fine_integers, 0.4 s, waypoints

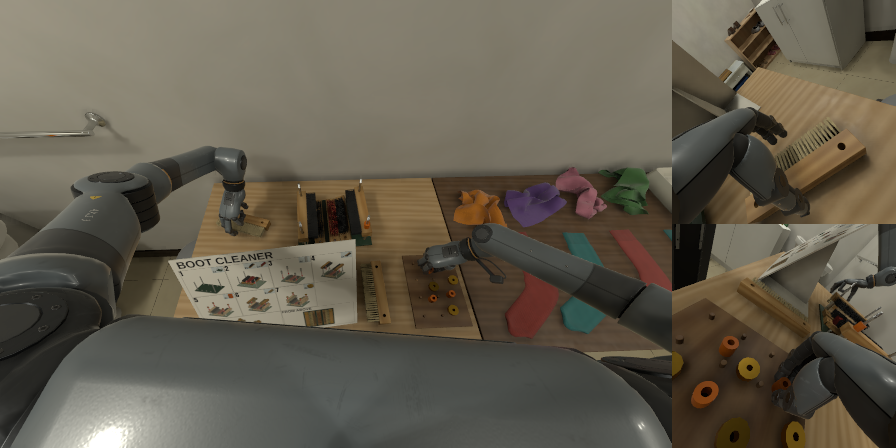R 378 -285 27, 1 0 -100, -1 100 0, 10, tips 17 33 123, 25 59 125, 6 58 124, -13 40 62. L 514 380 48, 10 -3 -99, 97 -21 10, 86, tips 17 5 124, 28 -98 125, 6 -98 125, -13 -40 67. Base. Head 4 60. Camera 117 5 742, 50 3 -87, 7 -100 0
37842,-28546,2746,-166,31349,-44,965,1650,3266,12308,2460,5938,12502,560,5823,12424,-1322,4034,6178,51359,38019,4841,23822,19189,931,8634,1651,479,12362,2823,-9764,12478,560,-9847,12476,-1312,-4039,6678,0,0,0,696,10476

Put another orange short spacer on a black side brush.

38242,-28221,4070,-167,31350,-42,0,1851,4866,11809,2360,4838,12104,560,5046,12091,-1323,4033,5794,51342,38008,4850,23823,19190,929,8691,1639,486,12358,2814,-9768,12475,560,-9868,12467,-1321,-4039,6618,0,-1,1,702,10475
